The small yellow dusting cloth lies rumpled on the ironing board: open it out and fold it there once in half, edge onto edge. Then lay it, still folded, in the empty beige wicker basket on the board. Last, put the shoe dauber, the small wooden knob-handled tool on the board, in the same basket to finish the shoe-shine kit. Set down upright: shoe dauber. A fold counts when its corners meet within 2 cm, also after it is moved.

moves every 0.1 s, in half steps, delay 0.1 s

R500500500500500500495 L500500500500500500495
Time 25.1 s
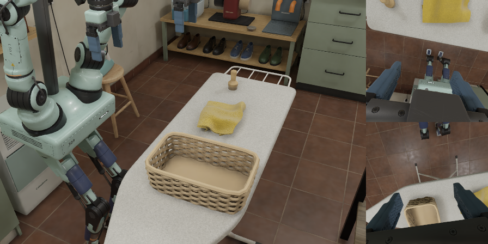C535 R445608494500600500544500590094e376576507 L503610549500600500456500410094e447590581

R517514503493486497500 L502514496500512493500
R544536509484464494500 L507534488499530484500
R572558517476442492495 L509556482498548472495
R589572522471428488500 L512568478498560465500
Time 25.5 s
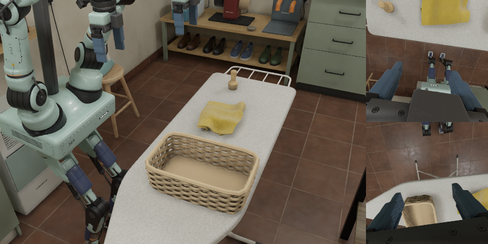C535 R448611494502600496535503594084e377576508 L504613548504600500449502414084e445588583

R599580523468422488495 L512576475498566461495
R602582524467418486500 L513578472498570461500
R604584522464416485495 L512578471498570461495
R603582525466416484500 L512578471498570461500
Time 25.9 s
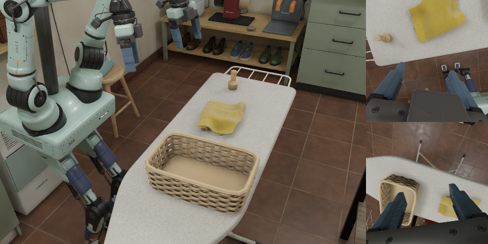C535 R464624498513597482494519598074e381577513 L506625545524597494423515438074e437583595

R603584525466416484494 L513578472498570461494
R603582525466416484500e534508526 L513578472498570461500
R605582524466416484495e538512525 L513578472498570461495
R605582524464416485500 L513578472496570462500
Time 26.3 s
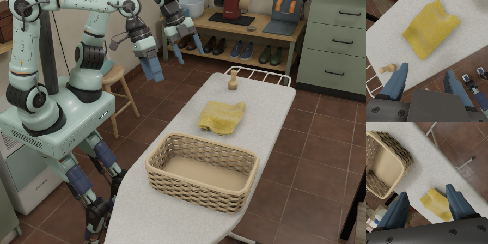C535 R480637502531591474455539580063e386578517 L508637540540590481410533470063e433581604

R604584522464416485495 L513580472496570462495
R604586522467416486500 L514582474496568462500
R600594520470424487500 L518590473497562463500
R593604513476438489500 L527600475497550471500
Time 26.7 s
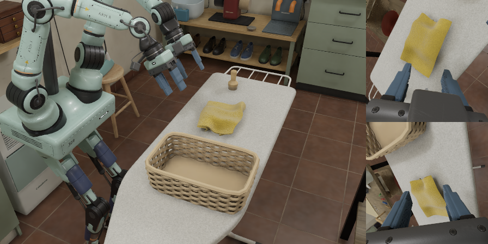C535 R496651506549583476429555544058e394581520 L510650536547580463414552504058e432582608

R580610505483456492500 L534606480497536478500
R563606497489474495500 L539602486
R544586495495488496497 L534582490500508493497
R524554496499496498497 L521552496501502497497
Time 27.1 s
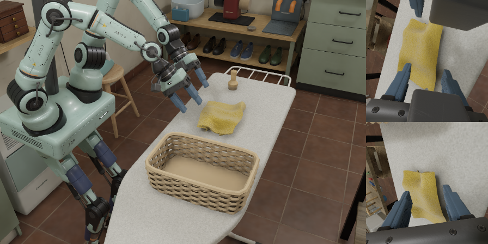C535 R509667507558579481423561520057e406587520 L516667533547574452423561520058e438584603

L509524496
hold
hold
hold
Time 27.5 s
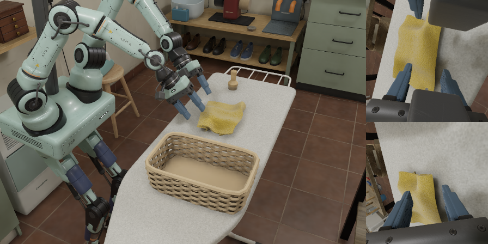C535 R511672507558579481424561520055e411590521 L517672532548574452424562520055e442586600

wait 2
R509516499 L507514500
R516532499 L516530499
R523546499 L523546499
R528548498 L529550497
R528538496 L530540495
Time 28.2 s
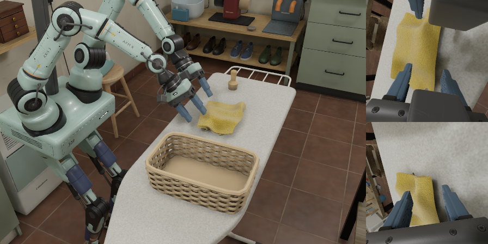C535 R513676506558579481424561520055e414592522 L519675532548574453424562520055e445587599

R532526493 L532526493500502500500
R535512491 L533514492
R533508492500502500487 L533506492500500500487
R523506495 L523506495
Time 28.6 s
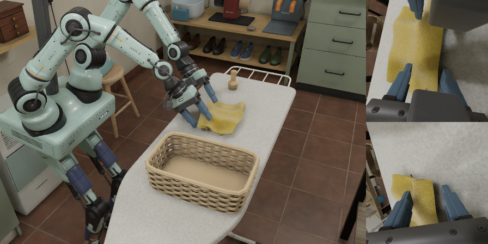C535 R518681506558579481424561520055e419596521 L524680531547574452424562521055e451591597

R508508497500502500478 L508506497500500500482
R498508501 L496510501
R492510503499500498490 L489510502500500500490
R492512503500498500490 L488512503500500500490
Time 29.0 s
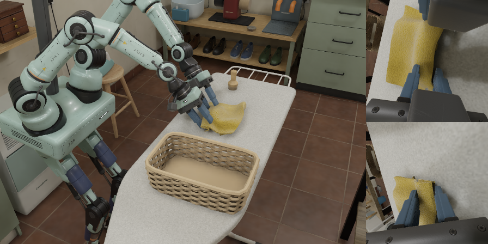C535 R520682505558579480424561521030e421598521 L527681530547574452424562520028e453593597

R491514504500498500490 L491510504500500500491
R492514503500500500490 L491512504500500500490
R492516503500500500490 L491512504500500500494
R495514503501500502490
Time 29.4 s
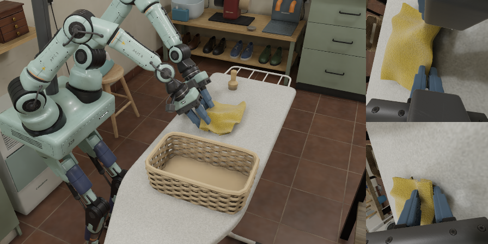C535 R519683505559578481424562520026e420598522 L525683531547574452424562520008e453592597

R497510499501500502490 L496506501
R496508501499500503490
R497508499499500503490
L498502501501500502490
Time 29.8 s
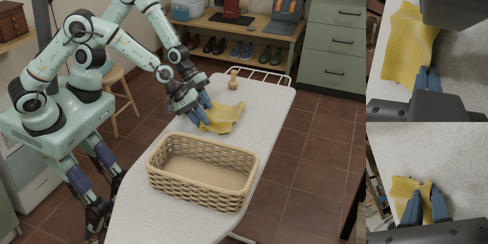C535 R518684506560578481425563521020e420598523 L524684531548574452424562520005e453592596

hold
R496510501501500504491
R496510501501500504491
R496510501501500504492
R496510501501500504492 L498506501
R496510501501500504492
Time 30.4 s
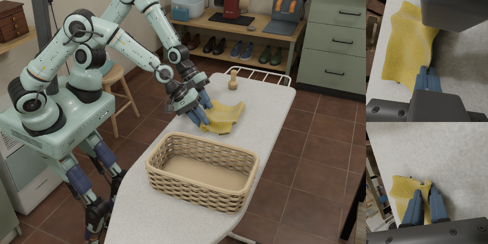C535 R518683506560578481425563521016e420598523 L524683531548573452425563520004e452592596

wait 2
R486484504499504513500 L492478506505504511500
R474454508498510523500 L485450510509506518500
R461416517497518535500 L478416514513510527500
R451390520498524540500e478480510 L472390516517512529500e461472521
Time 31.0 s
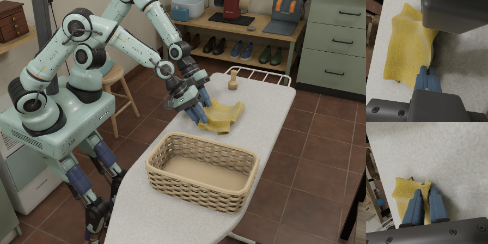C535 R516680506554581479422558523015e419597523 L523680532543577453422558523004e451591598

R442378524497526543500 L461382521519512533500
R435380529496524541500 L451382523519512533500
R424384534498520540500 L437390532519510533500
R416390539498516537500 L427398539519508528500
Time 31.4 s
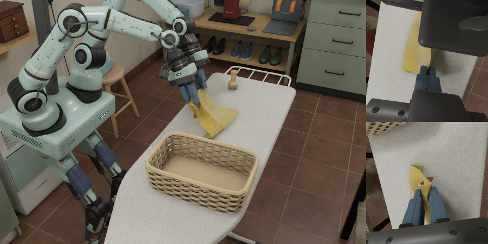C535 R507662510532590471414540533015e416594524 L517661535526587459415541533004e445587601

R408398542499514534500 L418404543518508527500
R403402545499512532500 L413412546518506524500
R401406546498510530500 L409414548518506524500
R401408546500510529500 L409418548518504524500
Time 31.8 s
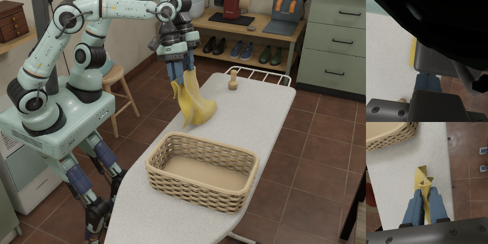C535 R493645517512594469411524539015e412591526 L504646541512594467412525540004e438584605

R407414545500508529500 L413422546515504523500
R417424538500508526500 L421430540513504520500
R443448526 L447452528510504515500
R468472514499504510500
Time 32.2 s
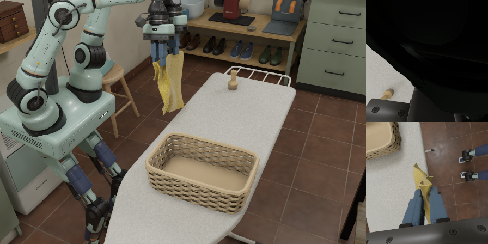C535 R479632523497595469410511543015e408589528 L490633548500597474411512543004e432582609

hold
R497498499 L498500501
hold
hold
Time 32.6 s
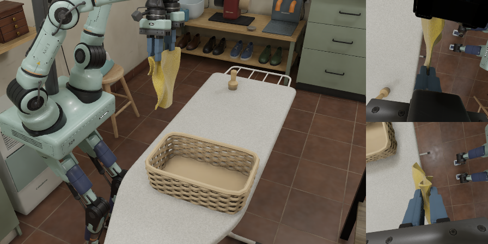C535 R476630525494595469411509544015e408588528 L488631549498597476411509544004e431581609

hold
hold
hold
R500500500
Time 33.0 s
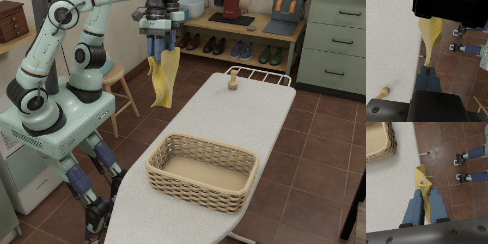C535 R476630525494595469411509544015e408588528 L488631549498597476411509544004e431581609

hold
hold
hold
hold
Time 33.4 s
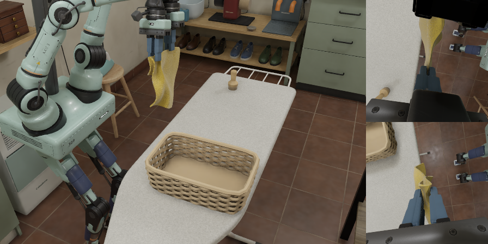C535 R476630525494595469411509544015e407588528 L488631549498597476411509544004e431581609

hold
hold
hold
hold
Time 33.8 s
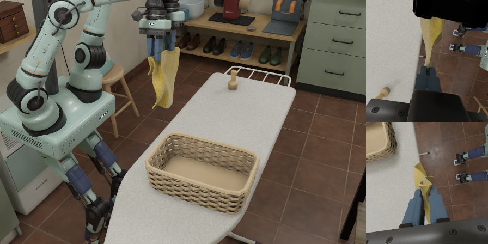C535 R476630525494595469411509544015e407588528 L488631549498597476411509544004e431581609

hold
hold
hold
hold
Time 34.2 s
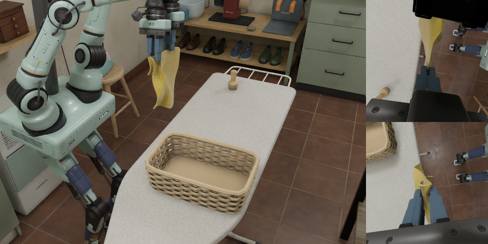C535 R476630525494595469411509544015e407588528 L488632549498597476411509544004e431581609

hold
hold
hold
hold
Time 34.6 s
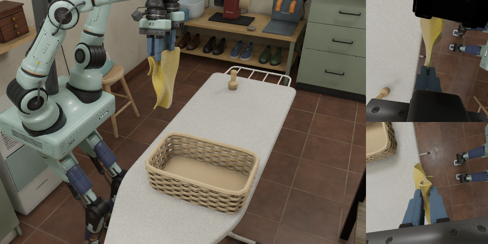C535 R476630525494595469411509544015e407588528 L488632549498597476411509544004e431581609

hold
hold
hold
hold
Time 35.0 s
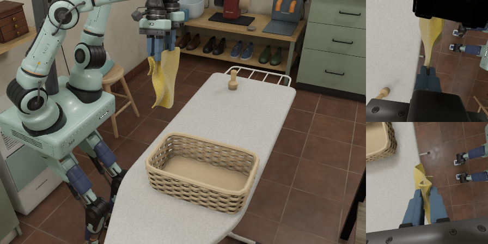C535 R476630525494595469411509544015e407588528 L488632549498597476411509544004e431581609

hold
hold
hold
hold
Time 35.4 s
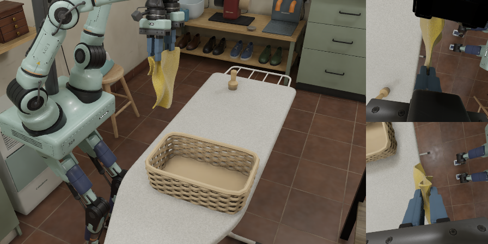C535 R476630525494595469411509544015e407588528 L488632549498597476411509544004e431581609

hold
hold
hold
R499510503508500497500 L498500504509500496500
R497522507516498492500e476482485 L497500507517498493500
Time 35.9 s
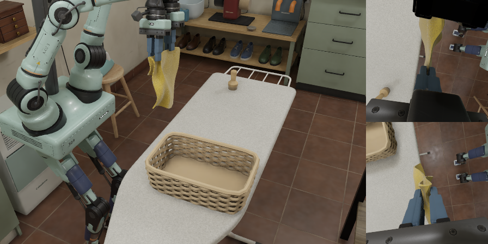C535 R476630525494595469411509544015e407588528 L488632549498597476411509544004e431581609

R494532509524498489500 L494502509524498489500
R494534509526498488500 L494502509528498488500
R492534510528498488500 L494502509528498488500
R495534511528498488500 L494500509528498488500
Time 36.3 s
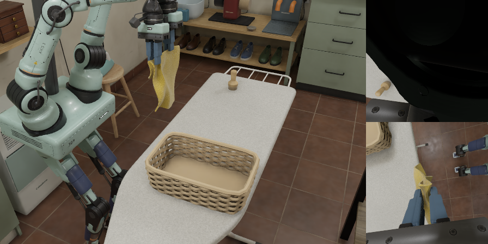C535 R475634526499598479411508544015e403585525 L487632550503599486411509544004e431581609

R495536511528498488500 L497500509528498488500
R495534511526498488500 L494500509527498490500
R494526506518498491500 L497500507519498492500
R497514502 L499500506511498495500
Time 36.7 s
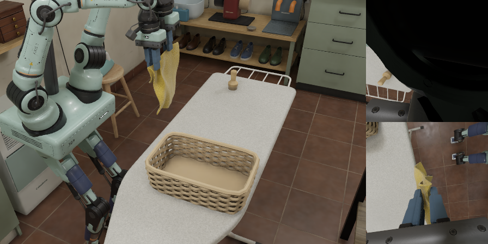C535 R475639528505600494411507544015e398582518 L487632552509600501411507544004e432581606

hold
hold
hold
hold
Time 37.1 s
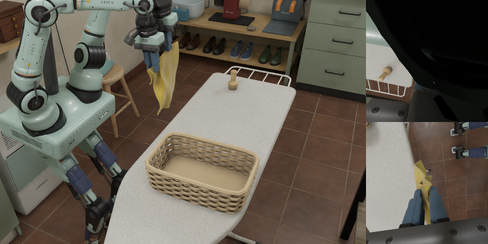C535 R474641528508600499411507544015e396581516 L486632552511599506410507544004e432581606

hold
L501498502
hold
hold
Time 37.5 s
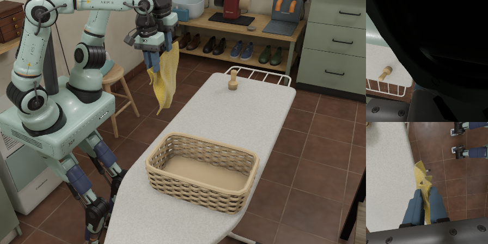C535 R474641528508600499411507544015e396581516 L486632552511599506410507544004e432581606

hold
hold
hold
R506532494 L507530500
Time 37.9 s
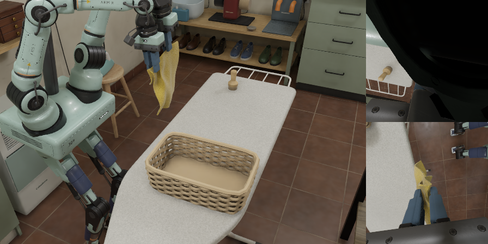C535 R474641528508600499411507544015e396581516 L486632552511599506410507544004e432581606

R512562489497500499500 L514562496499500498500
R522598486495500496500 L525600491497500495500
R530614480494500492500 L536618486496500491500
R538612477492500488500 L546618479495500489500
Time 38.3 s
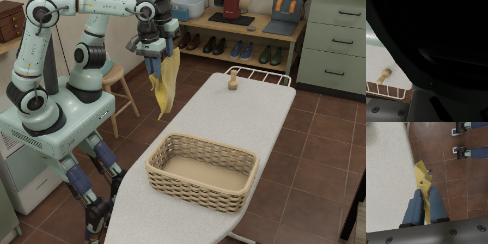C535 R476648527508600499411508544015e397582516 L488639551512599506411508544004e433582605

R544598473491500487500 L557608474493500486500
R551578471490500485500e535518520 L568590469492500484500
R556564468489500483500e533518521 L573578466491500482500
R557554467490500481500e533518521 L579570464490500481500
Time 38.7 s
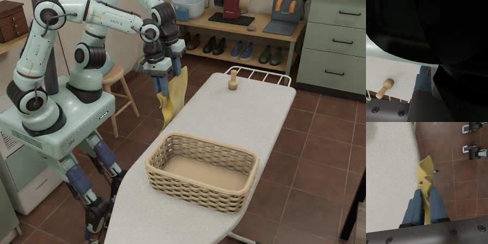C535 R483664524515599495412516544015e402585518 L496657547519598503411516544004e438583602

R559550466488500479500 L581566463488500479500
R561546465488500479500 L584562461489500476500
R562542464487500480500 L586558462488500474500
R561536465487500480500 L582552467489498476500
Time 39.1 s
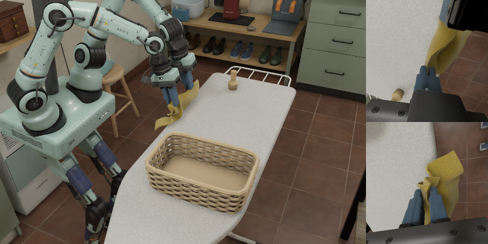C535 R492672520526596490414528543015e408587521 L508668541528596497414527543004e445587596

R558530464487500480500 L577546471489498476500
R556526465487498477500 L573540473489498476500
R556524465487498477500 L571534472488498474500
R557520467487498477500 L567534470488498474500
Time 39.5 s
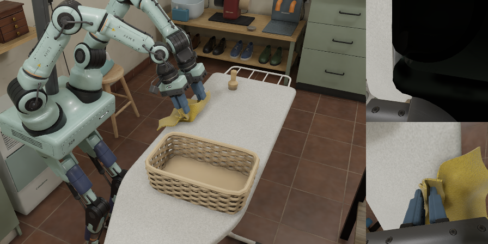C535 R502677515536592484418540541008e413591524 L519675536539592492418539541004e451591591

R554518469488500479500 L564530474489498476500
R539512476 L548522482
R522508486494500492500
L514504500498498494500
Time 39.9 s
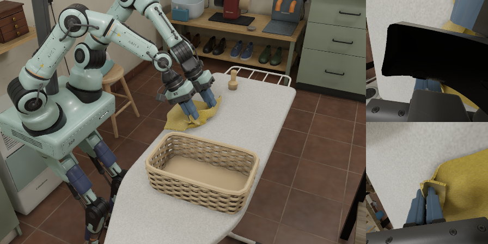C535 R511680510547586479423551538007e417595526 L529680531550586486423551538004e454594587

hold
hold
L507502503
hold
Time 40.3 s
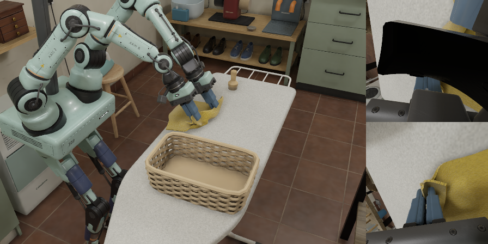C535 R512680510549585479424553537007e417595526 L530680530551585485424553538004e455594586

hold
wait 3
R498502497498502501500 L505502504502500499500
R490502492498508501500 L501502494502506499500
R482502488498516501500 L496502483501512497500
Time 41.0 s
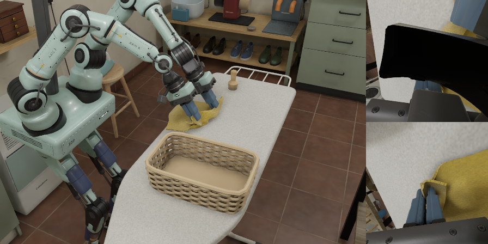C535 R512681510549585479424553537007e417595526 L530680530551585485424553538004e455594586

R473502484498522501500 L492502474501518497500
R469500482498524501500 L489502469501522497500
R466500482498526501500 L488502467500524500500
R466500482498526501500 L486502468500524500500
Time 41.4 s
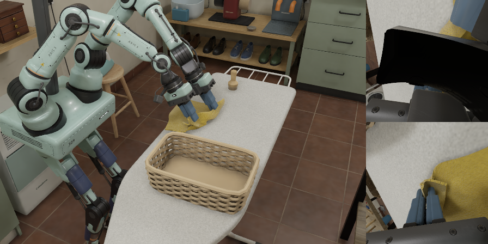C535 R509681508547585474428553544007e416595530 L528680527550584481428553544004e455594586

R467502483499526503500 L486502468500524500500
R468502485499524503500 L487502470501524497500
R477500487499518503500 L492502477501518497500
hold
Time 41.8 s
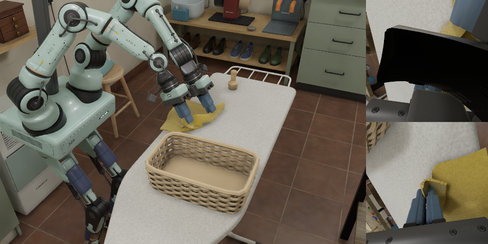C535 R504681506543585468435553554007e414594533 L526680522547584475434553553004e456595587

R492500496
hold
hold
R493500500498500501507 L501502502500500500510
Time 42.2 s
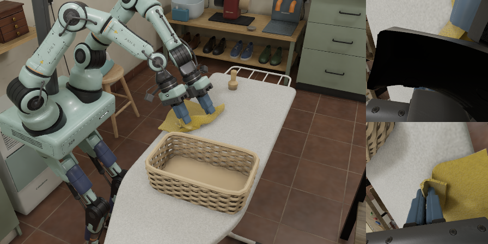C535 R502681505541585466437553556007e414594535 L525680520546584472437553556004e456595587

R489500502498500501521 L499502503500500500524
R487500506
R489494509500500500500 L497496502
R487470506 L494470506
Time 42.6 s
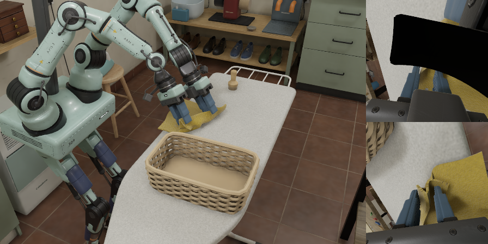C535 R501681505541585466437553556028e413594535 L525681520546584473437553557028e456595587

R485446503500500500506 L489444512500498500507
R471440507497494499500 L468438535494496502500
R455454515494486499508e440464504 L443454562488492503507
R439486521492480498500e438468515 L422488585482490505500
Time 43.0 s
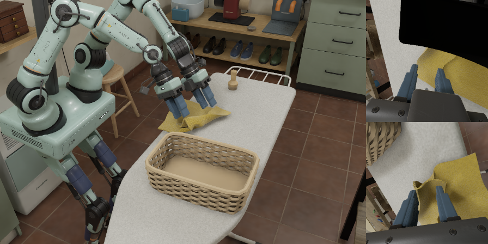C535 R498673506542584466436554555042e408590534 L522673523546584472436554555042e453593590

R433514525492476498507e442474521 L409514599478488507508
R430532525492476498500 L405534603477488508500
R433538523492476498500 L409540599477488508500
R452530518494482499500 L432532571483492507500
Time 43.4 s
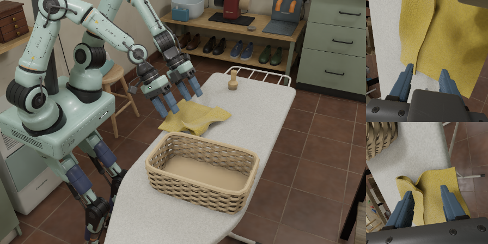C535 R487675510547582468430557544049e399585537 L509675538546582465431558544050e441585603

Re484494501
R491508504499496498505e495494489 L484508513497498502504
R494510502500498500500 L491512508498498501500
R489516502497496499500 L486518514497498502500
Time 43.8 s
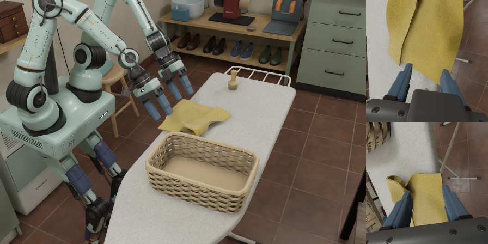C535 R483678511549581469428558538054e395584539 L502678545545580461429559538054e435583609

R484522506497494499500 L478524524495496503500
R483524507497494499500 L476526528494496502500
R487528506 L481528522
R494530502500496500500 L489532512
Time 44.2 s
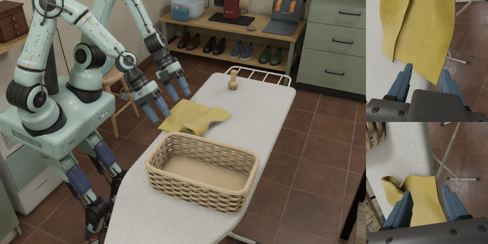C535 R480681512551581470427559536054e395584540 L499681549545580460427559536054e434583610

R500534500 L497534502498500501500
R503534498 L500534500
R502526499 L502526499
L502516499
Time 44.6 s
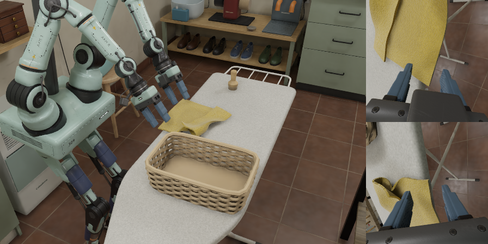C535 R480686512551581470427559535054e397586543 L498687550544580460427558535054e436583609

R500506500
hold
hold
hold
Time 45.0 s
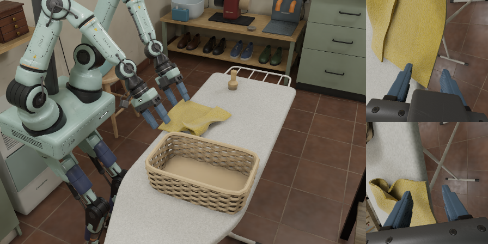C535 R480688512551581470427559535054e399587544 L498688549545580460427559535054e438584609

R513500494 L511502495500498500500
R526502488500498500500 L523504492
R537504483 L534506487500496500500
R539504483500496500496 L537504487500496500496
R526494488 L525494491
